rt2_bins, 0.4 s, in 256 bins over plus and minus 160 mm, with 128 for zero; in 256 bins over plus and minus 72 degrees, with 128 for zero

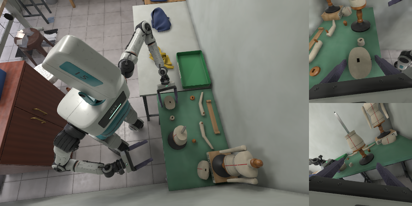R 376 -63 919, 52 84 -18, 57 -50 -65, 128. L 318 328 833, 51 -48 -71, -68 -73 0, 112. Base. Camera 487 -127 1950, -22 33 -92, 85 52 -2

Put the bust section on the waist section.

0 128 128 128 128 128 128 0 128 128 128 128 128 128 111 128 128 128
